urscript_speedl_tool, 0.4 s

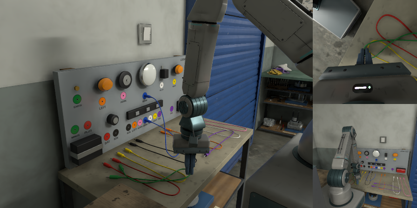R 108 424 656, -1 100 0, -100 -1 0, 2. Base. Camera 453, 0 29 96, 100 0 0

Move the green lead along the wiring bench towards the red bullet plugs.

speedl(in_tool([0.000, -0.022, 0.018, 0.00, 0.00, 0.00]), a=5)
rq_move(196)
set_base([0.000, 0.000, 0.000])
